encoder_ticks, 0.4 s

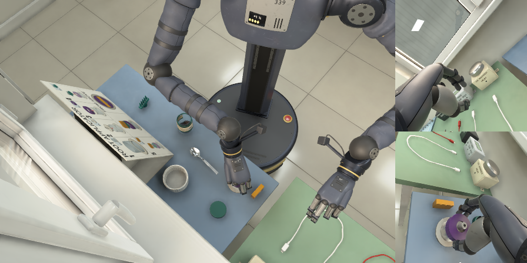R joints 37 17 -69 96 19 -63 37, 484 47 59, 1 0 -100, 83 56 1, 50, tips 6 10 123, 25 74 125, 6 76 125, -10 43 56, -22 42 51. L joints 7 60 -29 113 12 -23 35, 549 280 173, 53 -5 -85, -76 41 -50, 26, tips 14 -26 124, 23 -67 125, 6 -67 125, -10 -40 66, -21 -39 60. Torso joints 737. Base. Camera 809 61 1144, -38 -17 -91, -31 95 -5
2468,2244,1266,3138,2261,1330,2468,50,6,10,123,25,74,125,6,76,125,-10,43,56,-22,42,51,2124,2731,1721,3337,2188,1785,2442,26,14,-26,124,23,-67,125,6,-67,125,-10,-40,66,-21,-39,60,737,0,0,2048

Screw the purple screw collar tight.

2473,2247,1264,3139,2276,1332,2454,55,-1,7,122,26,76,125,6,80,125,-10,44,56,-21,41,52,2124,2730,1721,3336,2187,1785,2442,26,15,-26,124,23,-67,125,6,-67,125,-10,-40,65,-21,-39,60,738,0,0,2048
